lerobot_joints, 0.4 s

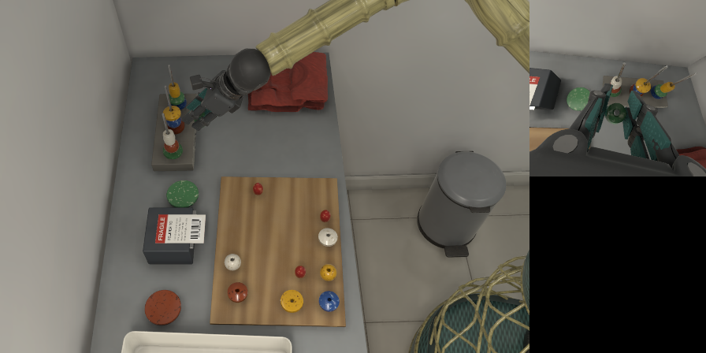R joints 124 28 45 81 -86 -44 55, 1009 -207 208, 61 -2 -79, -4 -100 0, 29. Torso joints 584. Base. Camera 688 595 1234, 10 -54 -84, -98 -18 -1
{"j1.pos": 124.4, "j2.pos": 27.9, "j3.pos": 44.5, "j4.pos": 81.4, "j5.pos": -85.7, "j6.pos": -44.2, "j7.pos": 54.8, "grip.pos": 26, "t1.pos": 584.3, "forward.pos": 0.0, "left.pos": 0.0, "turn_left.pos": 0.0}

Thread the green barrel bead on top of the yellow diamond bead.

{"j1.pos": 120.2, "j2.pos": 26.2, "j3.pos": 47.2, "j4.pos": 66.7, "j5.pos": -78.8, "j6.pos": -47.0, "j7.pos": 43.3, "grip.pos": 21, "t1.pos": 583.9, "forward.pos": 0.2, "left.pos": 0.0, "turn_left.pos": 0.0}
